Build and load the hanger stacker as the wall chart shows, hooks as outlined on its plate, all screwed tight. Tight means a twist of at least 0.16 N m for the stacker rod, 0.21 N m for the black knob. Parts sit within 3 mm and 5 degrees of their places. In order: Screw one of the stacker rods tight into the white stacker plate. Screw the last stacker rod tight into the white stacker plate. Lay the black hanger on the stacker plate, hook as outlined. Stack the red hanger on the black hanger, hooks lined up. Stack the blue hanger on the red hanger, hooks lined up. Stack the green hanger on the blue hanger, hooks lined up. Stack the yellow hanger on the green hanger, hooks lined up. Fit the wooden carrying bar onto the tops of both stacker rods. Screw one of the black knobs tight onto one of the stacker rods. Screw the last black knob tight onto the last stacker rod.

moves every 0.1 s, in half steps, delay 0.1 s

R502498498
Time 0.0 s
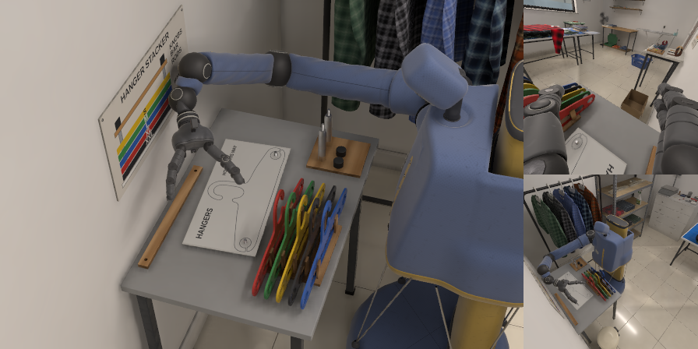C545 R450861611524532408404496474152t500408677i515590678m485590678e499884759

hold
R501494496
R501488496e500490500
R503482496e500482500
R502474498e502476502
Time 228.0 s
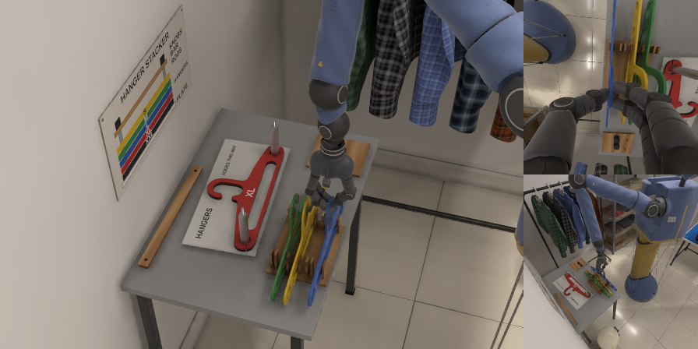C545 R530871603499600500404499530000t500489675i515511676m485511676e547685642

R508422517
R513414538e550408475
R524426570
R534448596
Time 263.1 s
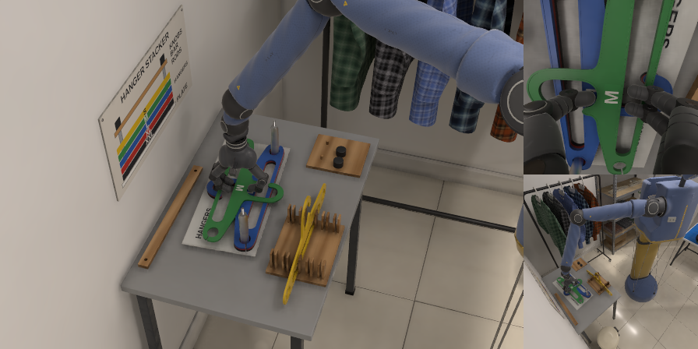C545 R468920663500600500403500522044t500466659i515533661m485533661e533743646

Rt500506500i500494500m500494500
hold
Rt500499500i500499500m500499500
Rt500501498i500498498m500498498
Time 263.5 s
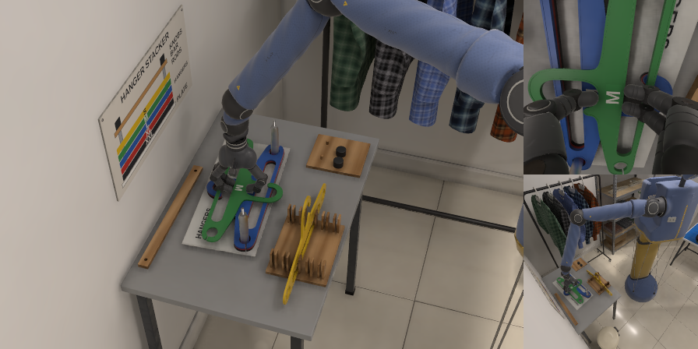C545 R468920663500600500403500523037t500470659i515529661m485529661e533743646

Rt500503498
R504494501m500497499
R504486501
R502472500
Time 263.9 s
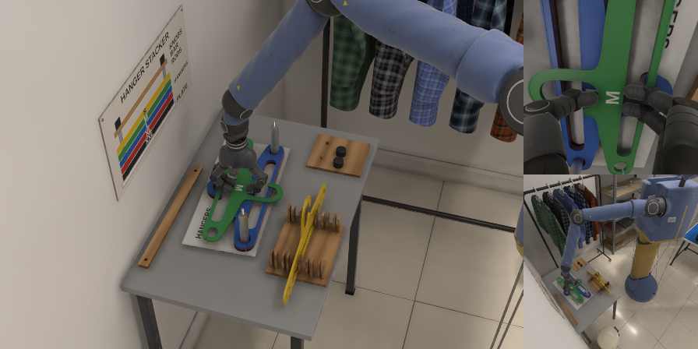C545 R468920663500600500403500523036t500470658i515528659m485528660e533742646

R502458498t500503499i500498500
R502432498t500504499i500497500m500497499
R502400500
R502378500t500505498i500496498m500496498
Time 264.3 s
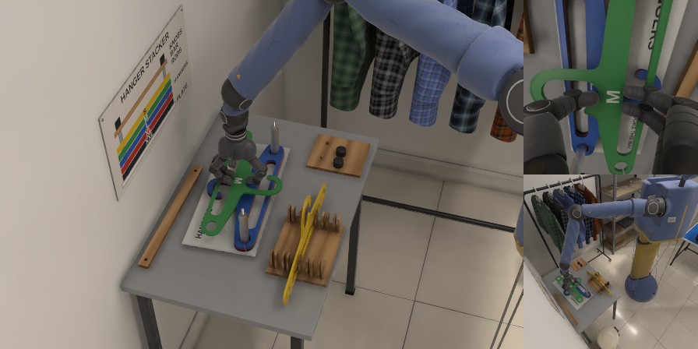C545 R468909663499600500403499522035t500470659i515528660m485528660e536735648

R502368500t500506498i500495498m500495498
R512388504500484498500
R525424510501456496500i500494498
R535464511499436496500
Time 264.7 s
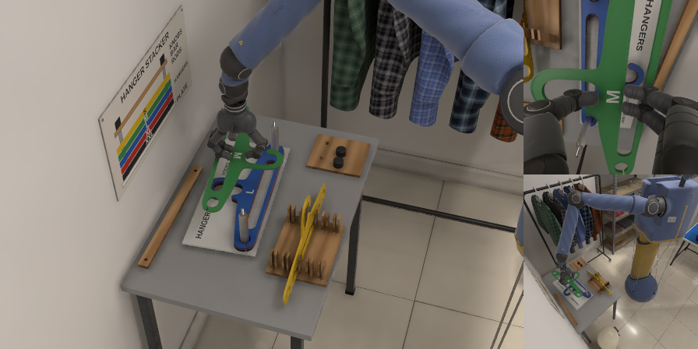C545 R470885664499600501401499514035t500470659i515528660m485528660e544716651

R536486513499428496500
R535496509499426496500
R531496509499426496500
R526496504498426498500
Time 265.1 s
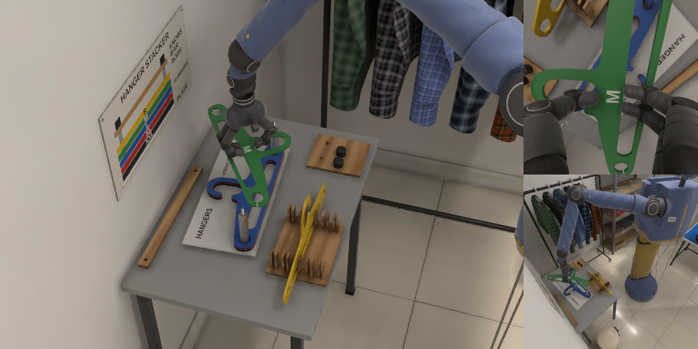C545 R477883666502600501408502461035t500470659i515528660m485528660e545709650

R520498499498426498500
R514498498498428498500
R509496495498426500500
R503496492498426500500
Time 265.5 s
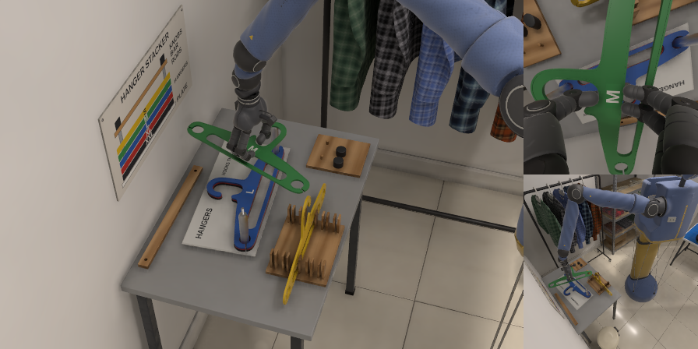C545 R480883666503600501442503419035t500470659i515528660m485528660e543705648

R501496490498426500500
R496496487498426502500
R494496489498426502500
R492494489498426502500
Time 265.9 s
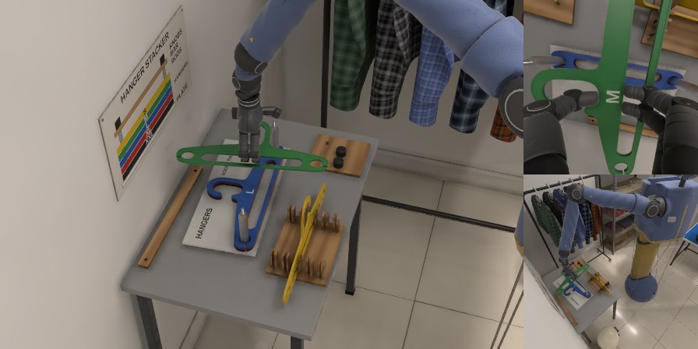C545 R479883664502600501494502400035t500470659i515528660m485528660e540703645

R494494489498426502500
R493494491498426502500
R493496493498426502500
R493496493498424502500
